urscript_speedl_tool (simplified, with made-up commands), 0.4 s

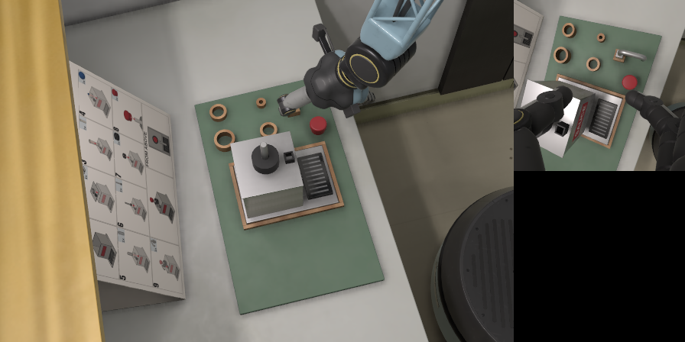R 22 1119 654, -39 89 23, 86 26 43, 68, tips 0 -47 175, 30 118 163, 0 45 178, -30 123 159. Camera 1307, -6 91 41, 100 7 0

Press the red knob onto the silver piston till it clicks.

speedl(in_tool([-0.011, 0.087, 0.087, -0.01, 0.50, -0.48]), a=5)
rq_move(140)
set_thumb([0.000, 0.000, 0.000])
set_index([0.000, -0.005, 0.004])
set_middle([0.000, 0.000, 0.000])
set_ring([0.000, 0.000, 0.000])
